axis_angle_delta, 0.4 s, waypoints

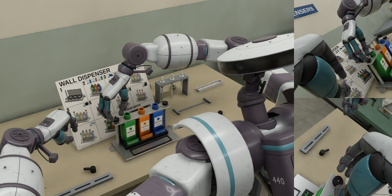R 608 253 971, 0 0 -100, -17 99 0, 28, tips 21 34 153, 34 83 155, 9 82 155. L 505 451 1014, 42 -41 -81, -58 57 -58, 4, tips 21 -41 153, 24 -76 155, 8 -54 93. Base. Camera -383 575 1671, 77 -36 -52, -43 -90 -2

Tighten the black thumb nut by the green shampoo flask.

right position: 0.0 0.1 -1.5; rotation: 0.01 0.05 1.00 9.0; gripper: 2.8; thumb: 0.0 0.1 0.0; middle: 0.0 0.0 0.0
left position: 0.0 0.0 0.0; rotation: -0.91 -0.25 -0.34 0.1; gripper: 0.4; thumb: 0.0 -0.1 0.0; index: 0.0 0.0 0.0; middle: 0.0 0.0 0.0
base: 0.0 0.0 0.0
